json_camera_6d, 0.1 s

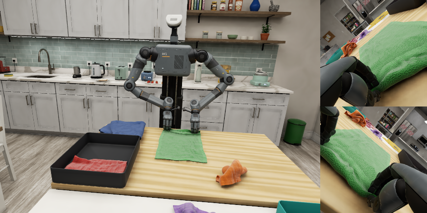R 66 170 1533, -5 99 11, -6 11 -99, 4, tips 18 41 121, 25 61 124, 6 63 123, -14 60 121. L 247 186 1499, -3 99 9, 7 -9 99, 7, tips 18 -39 121, 25 -61 124, 6 -63 124, -14 -60 121. Base. Camera 1388, 3 -96 -28
{"right": {"position": [0.066, 0.170, 1.533], "rotation": [0.997, 0.055, -0.057, -0.063, 0.109, -0.992], "gripper": 0.004, "thumb": [0.018, 0.041, 0.121], "index": [0.025, 0.061, 0.124], "middle": [0.006, 0.063, 0.123], "ring": [-0.014, 0.060, 0.121]}, "left": {"position": [0.247, 0.186, 1.499], "rotation": [-0.997, -0.042, 0.069, 0.073, -0.092, 0.993], "gripper": 0.007, "thumb": [0.018, -0.039, 0.121], "index": [0.025, -0.061, 0.124], "middle": [0.006, -0.063, 0.124], "ring": [-0.014, -0.060, 0.121]}, "base": [0.000, 0.000, 0.000]}

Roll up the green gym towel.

{"right": {"position": [0.065, 0.173, 1.534], "rotation": [0.997, 0.057, -0.057, -0.063, 0.113, -0.992], "gripper": 0.002, "thumb": [0.017, 0.041, 0.121], "index": [0.025, 0.059, 0.123], "middle": [0.006, 0.060, 0.123], "ring": [-0.014, 0.058, 0.121]}, "left": {"position": [0.247, 0.188, 1.500], "rotation": [-0.997, -0.047, 0.068, 0.073, -0.100, 0.992], "gripper": 0.007, "thumb": [0.018, -0.038, 0.122], "index": [0.025, -0.060, 0.123], "middle": [0.006, -0.062, 0.123], "ring": [-0.014, -0.058, 0.121]}, "base": [0.000, 0.000, 0.000]}
